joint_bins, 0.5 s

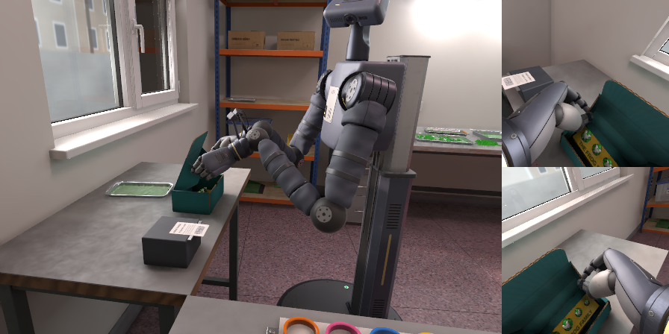R joints 22 4 -50 114 -38 -101 122, 532 -46 143, 73 27 -62, 35 -94 0, 0, tips 18 39 123, 17 53 124, 6 45 63, -10 43 56, -22 42 51. L joints 15 18 -33 123 -18 -82 108, 554 122 143, 64 -45 -62, -58 -81 -1, 0, tips 18 -39 124, 17 -54 124, 7 -45 62, -10 -43 56, -22 -42 51. Torso joints 678. Base. Camera 368 1098 467, 1 -95 -30, -100 -2 2

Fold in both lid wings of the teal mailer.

102 142 110 118 100 161 177 0 127 128 128 128 128 128 128 128 128 128 128 128 128 128 128 88 136 126 120 93 183 168 0 127 128 127 128 128 128 128 128 128 128 128 128 128 128 128 128 128 128 128
